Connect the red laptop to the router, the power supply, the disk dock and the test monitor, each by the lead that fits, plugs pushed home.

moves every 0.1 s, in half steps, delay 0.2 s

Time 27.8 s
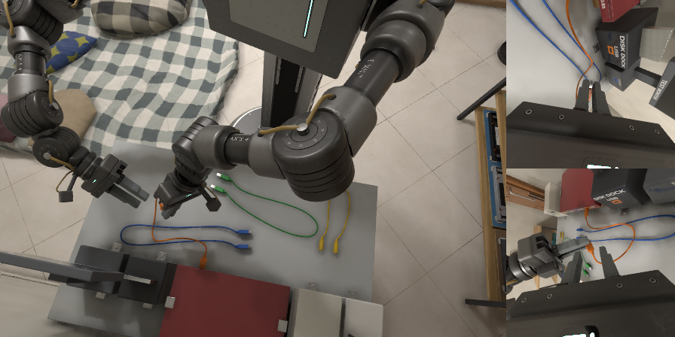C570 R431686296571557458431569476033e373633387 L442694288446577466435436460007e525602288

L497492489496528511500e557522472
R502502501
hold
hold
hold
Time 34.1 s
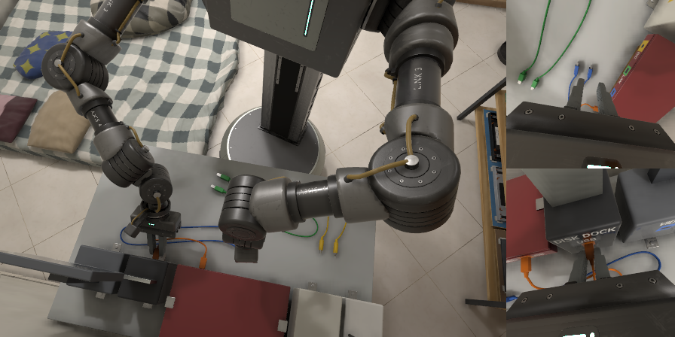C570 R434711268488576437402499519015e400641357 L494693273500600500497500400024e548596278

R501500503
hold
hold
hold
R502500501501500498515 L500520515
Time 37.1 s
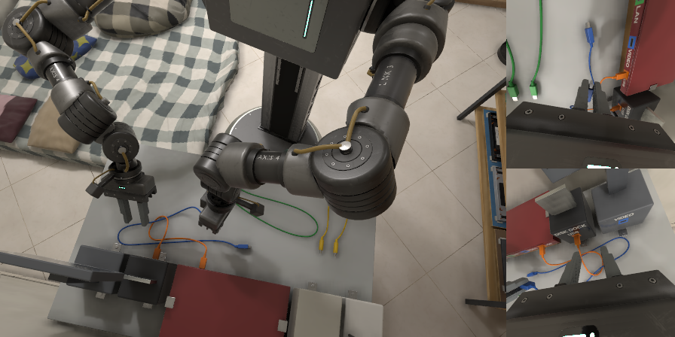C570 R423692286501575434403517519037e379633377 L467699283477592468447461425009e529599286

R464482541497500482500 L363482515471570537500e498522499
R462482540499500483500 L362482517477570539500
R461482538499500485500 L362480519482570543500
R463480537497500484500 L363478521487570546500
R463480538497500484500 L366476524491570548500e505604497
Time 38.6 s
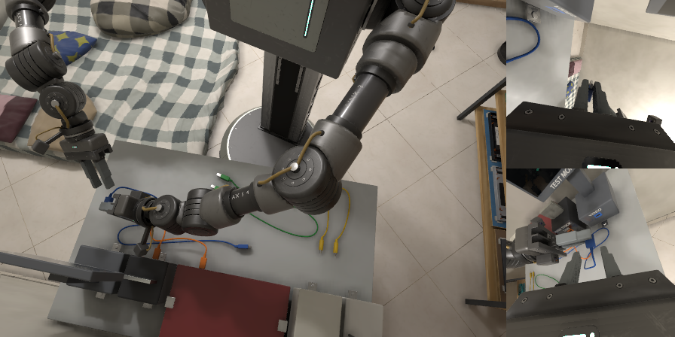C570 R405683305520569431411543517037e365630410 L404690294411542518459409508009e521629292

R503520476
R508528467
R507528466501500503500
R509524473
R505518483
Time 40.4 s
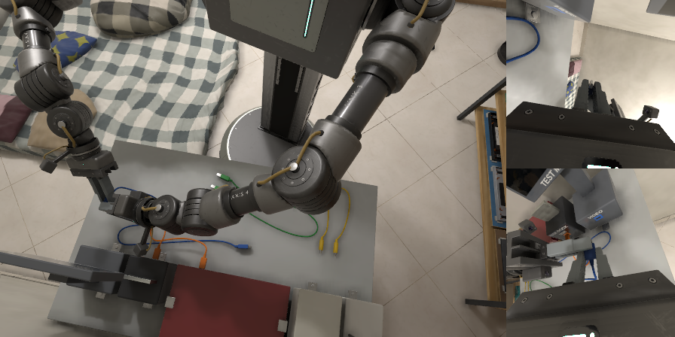C570 R407690297520570431411542517020e368634402 L404690294411542518459409508009e521629292

hold
hold
L511494499
L531484495
L562476490497498495500
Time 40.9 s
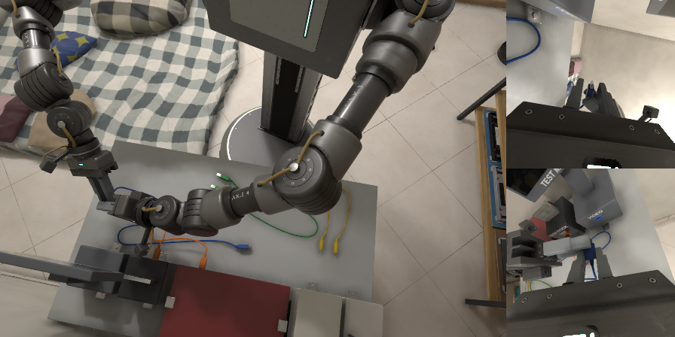C570 R406690297520570431411542517020e368634402 L405689294411542518459409508026e522629291

L595472486495496488500e571428449
R502508494500500506500 L619476488493496477500e577406451
R500524487503500518500e501504490 L629488491490494465500e577402462
R497544478507500532500e518504451 L632494496488492458500e573406475
R495560471509500545500e526506431 L633498496485492455500
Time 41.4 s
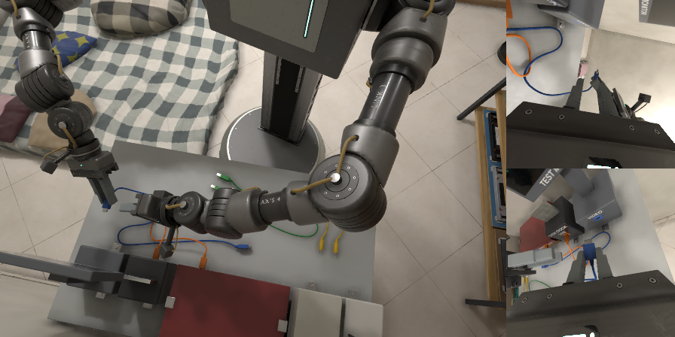C570 R406692296517571431409538517020e369635400 L427684291417554512446416510026e538612281

R494568458509500549500e539516418 L636496495485494455500e553414492
R491568449508502547500 L637496493485494455500e549422497
R491558443506502533500 L636496495485494455500e539426504
R489542442 L636496495484494453500e526424510
R490524453500500506500 L625494496484496457500e522444509
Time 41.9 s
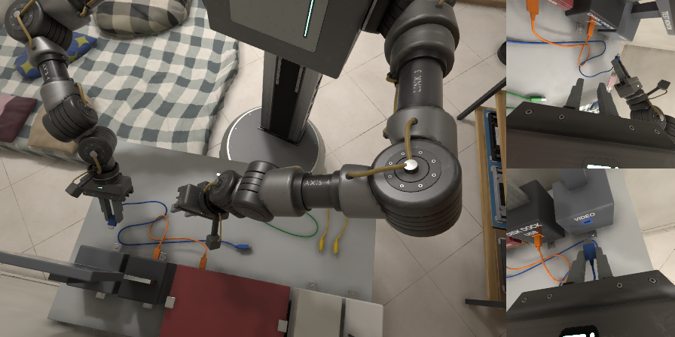C570 R405707286490577437402503518020e378639382 L460683290441581499420442515026e552592278

R493510470 L606492496486496464500e518458508
R497502484 L575496497490498474500
L539498496494498486500
hold
hold
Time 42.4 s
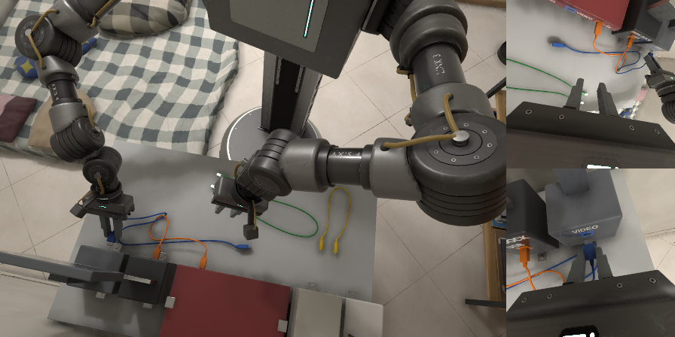C570 R403710278488577437402500519020e382640377 L482682289463592489408465517026e556582280

R500500500
hold
R499500496
R497500491502500501500
R495498488
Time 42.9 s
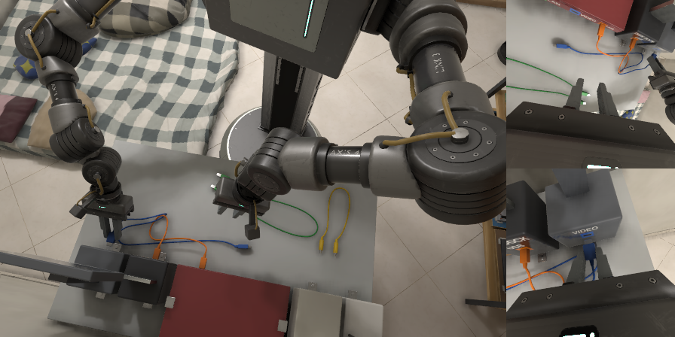C570 R403710278488577437402500518020e382640376 L482682289463592489408466517026e555582280

R497498489
R499500489
R499500489
R498500487497500501500
R497500482
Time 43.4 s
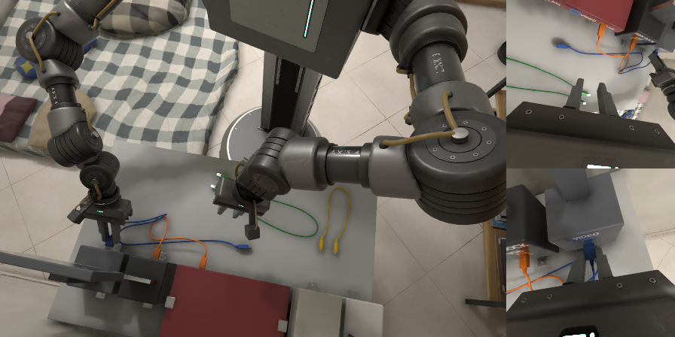C570 R402711276488577438402500518020e383640374 L482682289464592489408466517026e555582280

R495500477496502501500
R494500473
R495500475496500501500
R495500482
R499500491498500499500 L499504496
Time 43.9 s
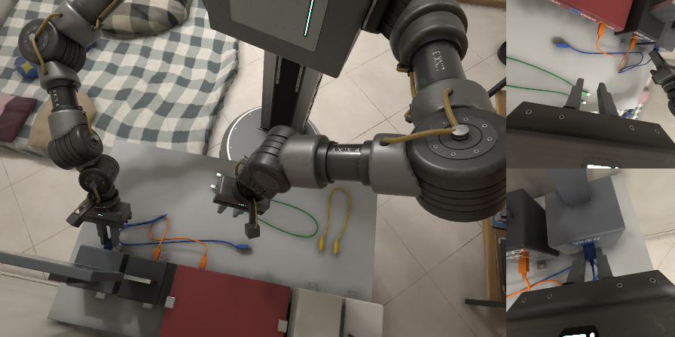C570 R402711274488577437402499518020e385640372 L482682290463592489408466517026e555582280

R501500503
R501500503500500500500
R501500504
hold
hold
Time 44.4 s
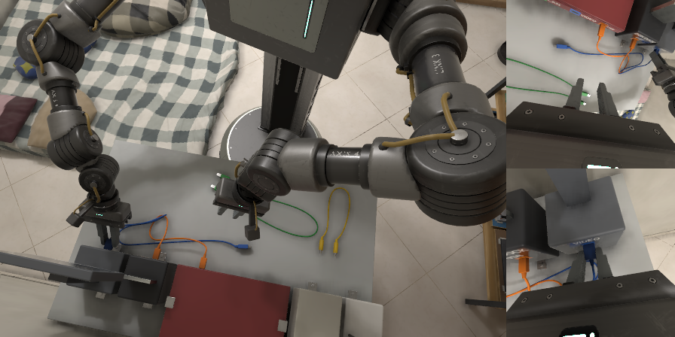C570 R402711274488577437402499518020e384640373 L482682289464592489408466517026e555582280

hold
R501500503500500500515 L504508495501484496500
L508516488502468492500
L514526481506450489500
R499496502 L519532474506438487500
R503476509 L521536473509432486500e453516508
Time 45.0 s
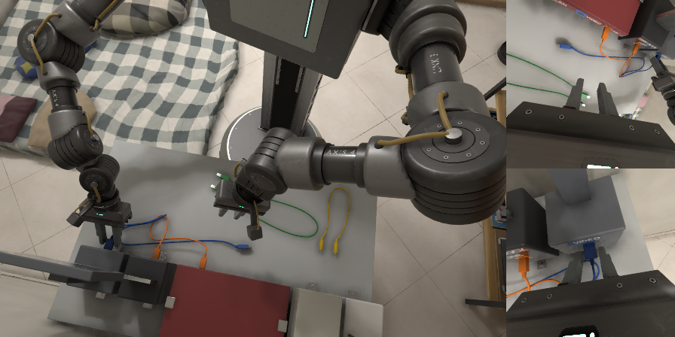C570 R402711274488577437402499519035e384640373 L483684287468594486405468504026e552583281

R508452520501500498500 L521536473511430487500e458518507
R528430532499500496500 L520534477512430489500e467524504
R551426537499500491503 L519534479513430492500e475532500
R582440533496500486500 L519534479513430492500
R603460525497500482500 L519536479514430494500
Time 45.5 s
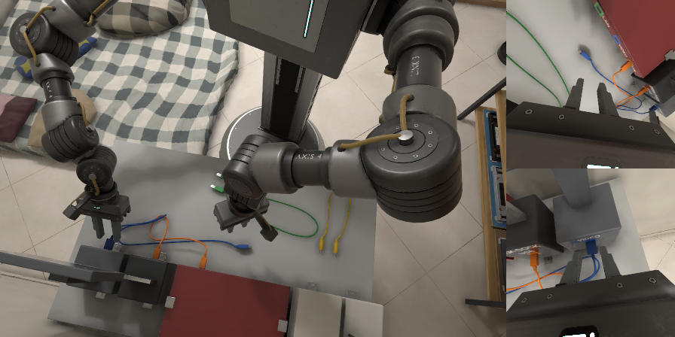C570 R405701279489577437402501519035e380635376 L487693281488598481416480449026e543589282

R617474521497500478500 L517536478516430497500
R617474521497500478500 L517536478517428499500
R619476523497500478500 L517534480516428501500
R617474523496500480500 L514532481514432502500e516538490
R619474521497500478500 L512528483512444502500
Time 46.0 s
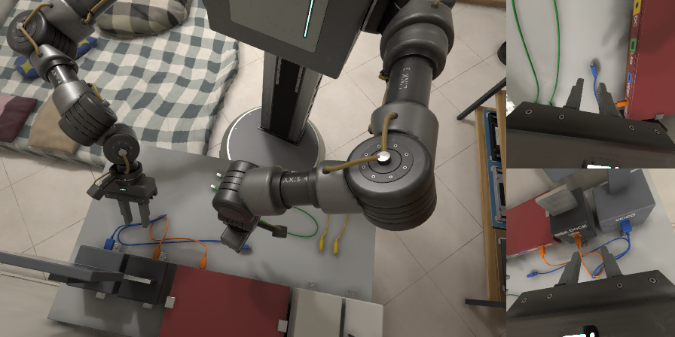C570 R431692285501575434403518519038e383636372 L492701276500600492460493409026e543600279

R615474520497500478500e538502460 L508522488510458503500
R615474520497500478500e541500458 L504510493506476502500
R613476521496500480500
R593482519497500484500
R571484514498500487500
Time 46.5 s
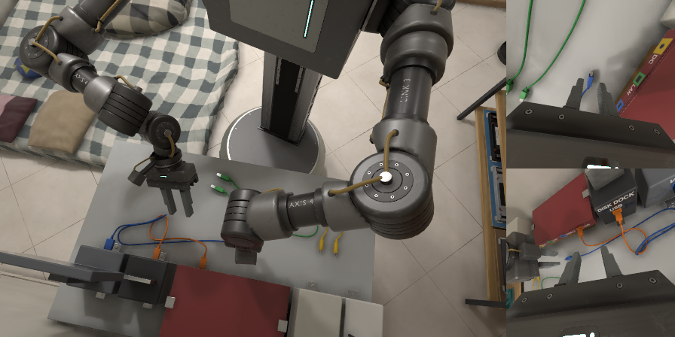C570 R459685290514572432408535518038e393637362 L494707273500600500497500400026e546605278

R537492508
R516496503
hold
hold
hold
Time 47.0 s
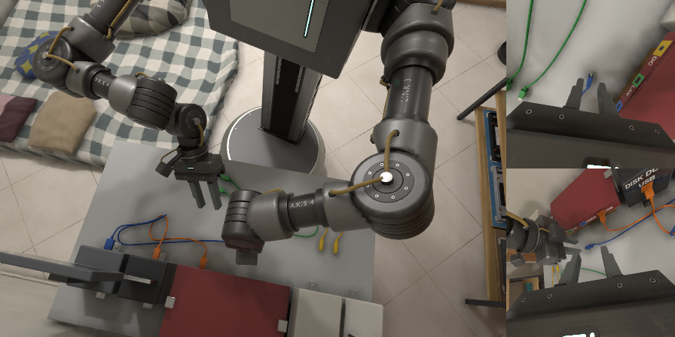C570 R471683292519570431411542518038e397638358 L494707273500600500497500400026e546605278

L500520500
L500540500500498500500
L500558500
L501558498
L500550500
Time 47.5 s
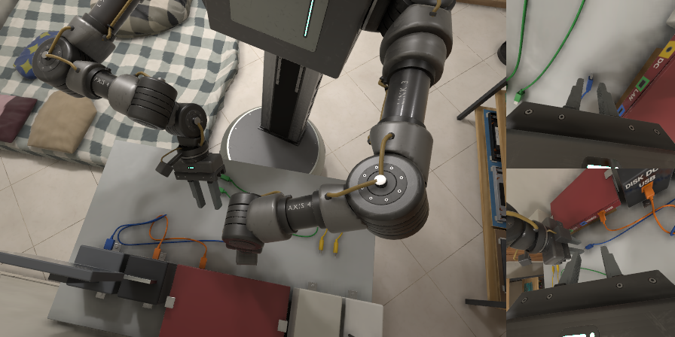C570 R471683292519570431411542518038e397638358 L494713273500600500497500400026e545609278

L500534500497500501473
L499516502
hold
L500500500
hold
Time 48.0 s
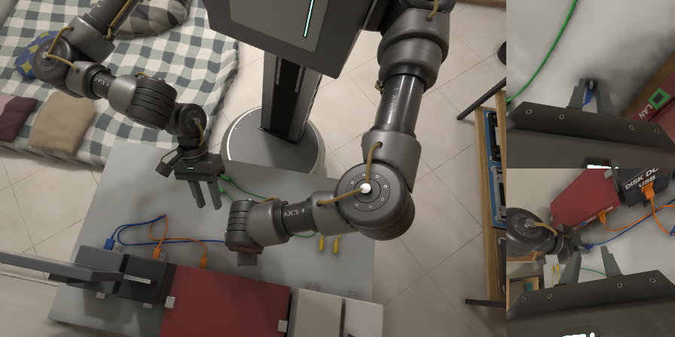C570 R471683292519570431411542518038e397638358 L494720273500600499497499400010e544615279

hold
L500496500
L500472500496504501500
L499442497489510501500
L495412496480524502500e506420500
R499500502 L490402497472538504500
